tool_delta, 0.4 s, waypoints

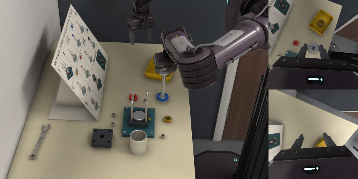R 46 1062 1590, 0 100 0, 92 0 38, 70. L 131 990 1284, -12 85 52, 98 0 22, 43. Base. Camera 1995, 1 65 76, 100 -2 0

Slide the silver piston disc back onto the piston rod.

R499500499500500500500 L465501555500501500490 B500500500
